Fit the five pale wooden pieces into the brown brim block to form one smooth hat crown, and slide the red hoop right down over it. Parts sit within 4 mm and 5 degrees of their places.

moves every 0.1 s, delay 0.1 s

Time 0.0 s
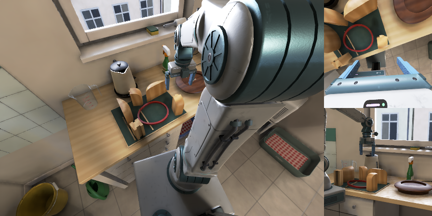C554 R522607362501600500595499530110e525518280 E483553

hold
E490505
E465516
E432532
E403545
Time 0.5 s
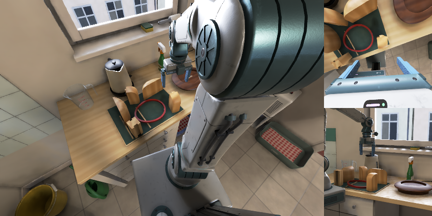C555 R513606364501600500593499536110e522518282 E479555

E391551
E400547
E429533
hold
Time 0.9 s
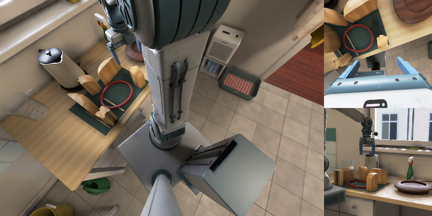C567 R457603361501600501570499571110e499514289 E455566

hold
hold
hold
hold
hold
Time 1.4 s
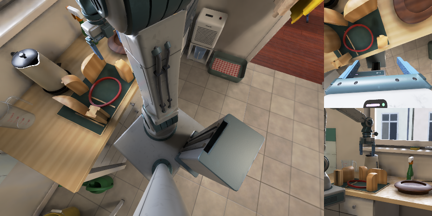C569 R446602357500600501563499577110e494514290 E450569

hold
B496500505
B487500516
B475499532
R501499498 B463498548
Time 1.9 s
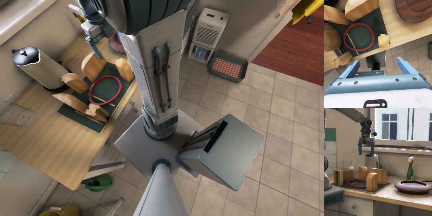C569 R446603357501600500563499577110e494514290 E450569

B453497560
B445497568
R501499499 B440496573
B438496577
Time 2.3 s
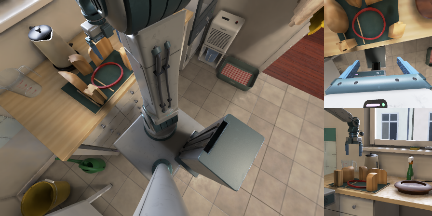C569 R446602357501600501563499577110e494514290 E450569

R500500499 B438496577
B441496572
B447497565
R500500501 B456497555
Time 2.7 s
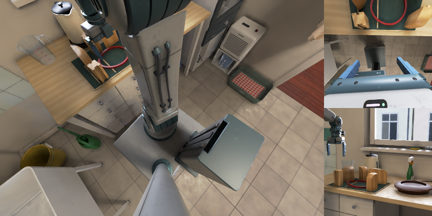C569 R445602357500600501563499577110e492514292 E450569

B466498541
B477499527
R500500502 B489499510
B498499497
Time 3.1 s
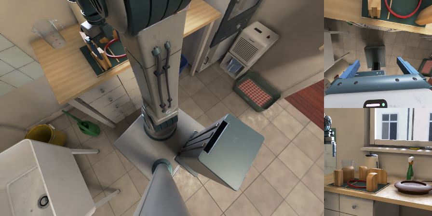C569 R445602357500600501563499577110e494514290 E450569

R500501502 B501499485
B501499474
B500499464
B500499453
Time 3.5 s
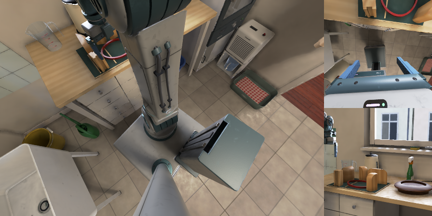C569 R446602357500600501563499577110e494514289 E450569

R500500501 B500499444
B500499435
R501500501 B500499429
B500499423
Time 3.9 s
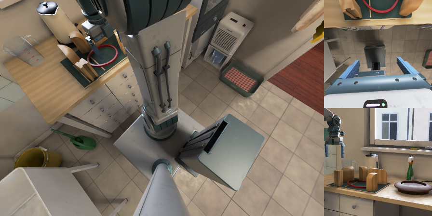C569 R446602357500600501563499577110e494514289 E450569

B500499418
B499499415
B499499414
B499499415
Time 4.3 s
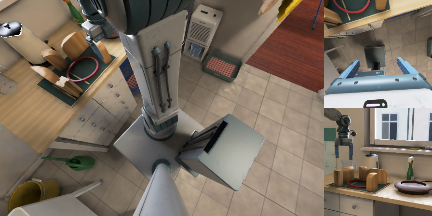C569 R446602357500600501563499577110e494514290 E450569

B500499417
B500499421
B500499426
B499499433
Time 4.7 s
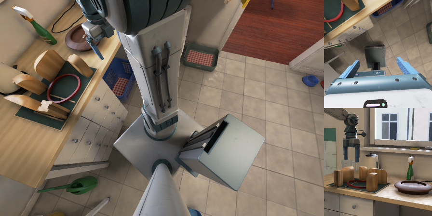C569 R446602357500600501563499577110e494514289 E450569

B499499441
B499499450
B499499460
B499499471
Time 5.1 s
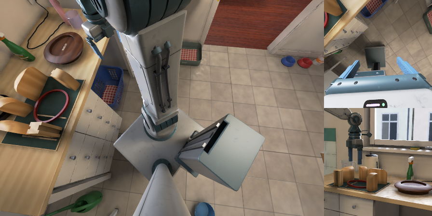C569 R446602357500600501563499577110e494514289 E450569

R499500499 B499499482
B500499494
B506499507
B516499522
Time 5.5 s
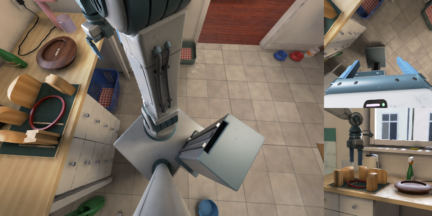C569 R446602357500600501563499577110e494514290 E450569

B528500541
R498501501 B539502561
R498500499 B547503576
B554504583
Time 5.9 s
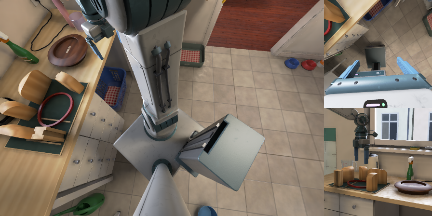C569 R446602357500600501563499577110e494514290 E450569

B559506588
R499500500 B562506591
B562507589
B560507582
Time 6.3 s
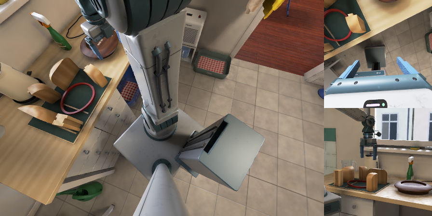C569 R446602357500600501563499577110e494514289 E450569

B555506576
B548505563
B539504551
B530504537
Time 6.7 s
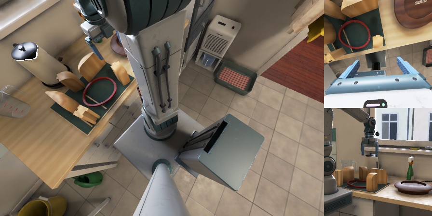C569 R446602357501600501563499577110e496514288 E450569

B518503521
R502500500
hold
R502499500
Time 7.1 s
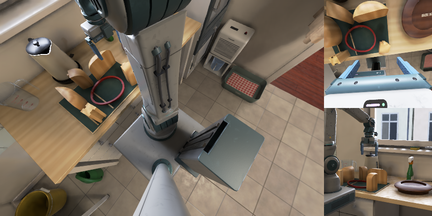C569 R446602357501600501563499577110e494514289 E450569

hold
hold
R501500500
hold
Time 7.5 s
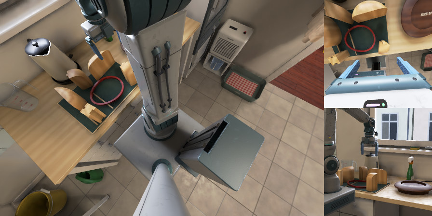C569 R446602357500600501563499577110e494514290 E450569

hold
B500500500
E512493
E538479
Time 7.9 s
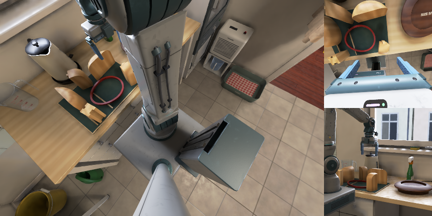C569 R446602357500600501564499577110e494514290 E450569

E570461
E593448
E597446
E578456
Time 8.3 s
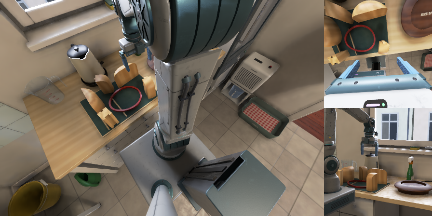C560 R481605364501600501582499557110e509516286 E466560

hold
hold
hold
hold
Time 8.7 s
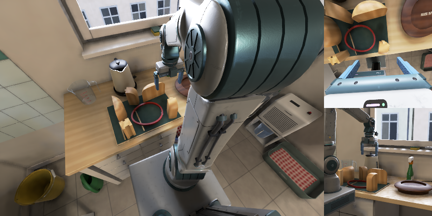C553 R509607364501600500592499539110e520518282 E478553

hold
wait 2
R503512501500502500465
R507526501500505500500
R511540502500508500500
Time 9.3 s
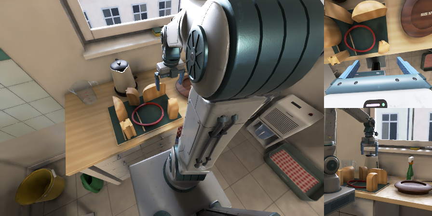C553 R510608364501600501593499538099e521518282 E478553

R513545503500509500500
R513548503500509501500
R512545503500508501500
R509535502500506500500
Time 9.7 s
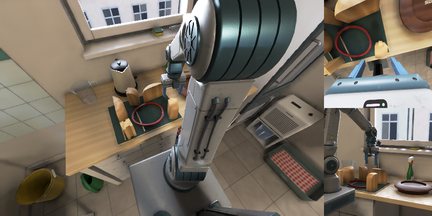C553 R515626365500600500596500527075e521520291 E478553

R506524501500504500500
R503512500
R501505500500501500500
R500500500
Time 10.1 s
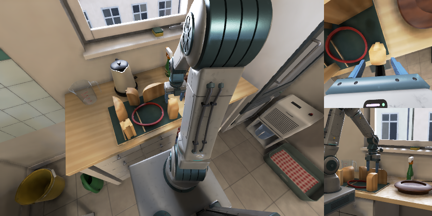C553 R518637365500600500598500521075e522521299 E478553

hold
hold
hold
R499512500501500499500
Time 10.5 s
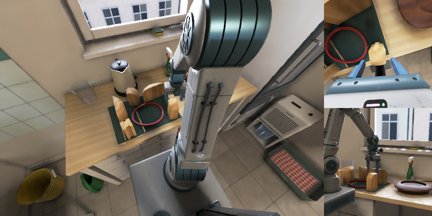C553 R518638365500600500598500520075e521521299 E478553

R499523500
R499530500501501499500
R500530500
R500527500
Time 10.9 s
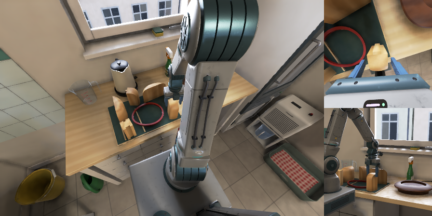C553 R517647365501600501598499519075e521523304 E478553

R500521500
R500512500
hold
hold
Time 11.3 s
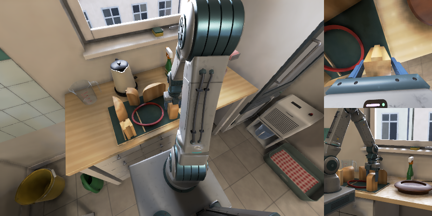C553 R517654365501600501598499519075e521525312 E478553

hold
R500500500500500500460
R500500500500500500460
R500500500500500500460
R500500500500500500490
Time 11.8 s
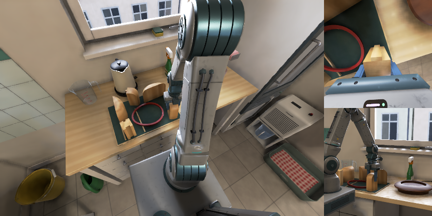C553 R517654365501600501598499519053e521525312 E478553

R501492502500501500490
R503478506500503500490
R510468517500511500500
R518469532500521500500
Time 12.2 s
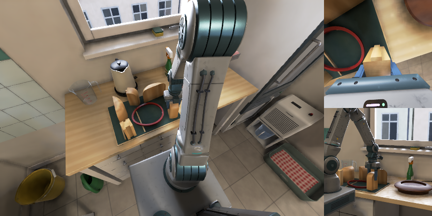C553 R518650366501600501598499518053e521524309 E478553

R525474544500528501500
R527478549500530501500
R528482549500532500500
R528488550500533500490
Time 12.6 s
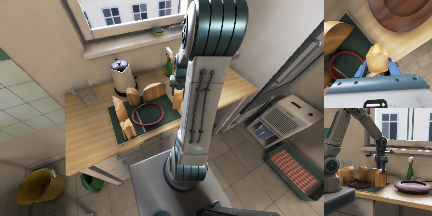C553 R527639382501600500598499482045e523526313 E478553

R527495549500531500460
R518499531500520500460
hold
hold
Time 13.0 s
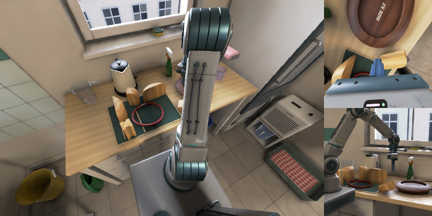C553 R537636399501600499584499445000e524532325 E478553

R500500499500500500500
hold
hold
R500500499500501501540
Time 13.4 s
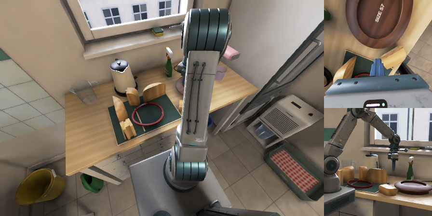C553 R537636400501600499583499444000e524532326 E478553

R505504494501508505540
R512509489501515511540
R517513484500521515540
R519514482499524518540
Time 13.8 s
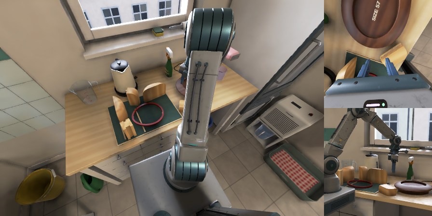C553 R539638398494600501576505436043e527532325 E478553

R519515481498526519516
R519514481496525519500
R519514481494524519500
R519514482493524520500
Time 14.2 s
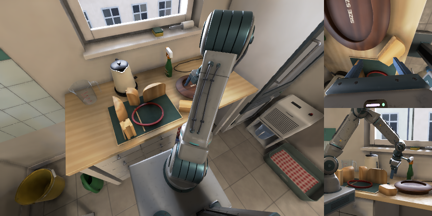C553 R547644390469595504546519413089e537533325 E478553

R520514481491523520500
R521514481490522520500
R520514481488521520500
R519514482488520520500
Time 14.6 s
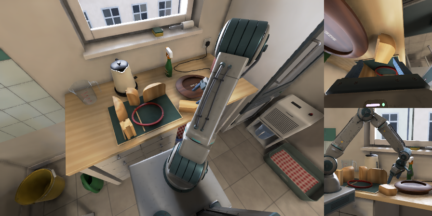C553 R555650382446584508510516402089e549538328 E478553

R514516487490514515500
R509518492494508509500
R503513496497504504500
hold
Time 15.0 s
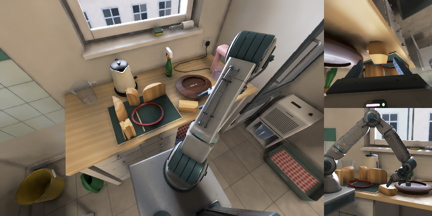C553 R561656377431571510487501401089e560547332 E478553

hold
R500500500
hold
hold
R491508501500498499500
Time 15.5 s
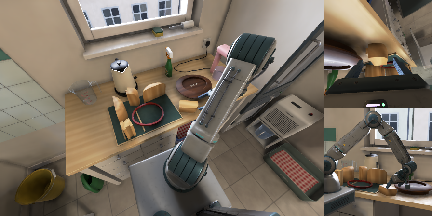C553 R561658376430571511485500401089e562548332 E478553

R482516502500496498500
R477522503500496498500
R478522503
R480520502
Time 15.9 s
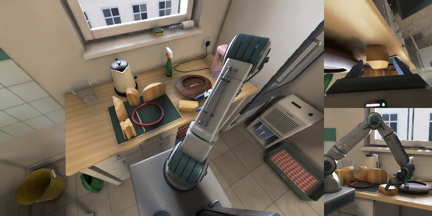C553 R557662377431572508489501401089e560549335 E478553

R483517502
R490510501
hold
hold
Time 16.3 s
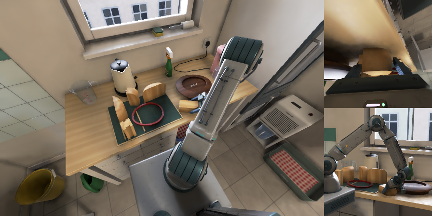C553 R549670378431572508490501401089e560552338 E478553

hold
R500500500500500500460
R500500500500500500460
R499500499500500500460
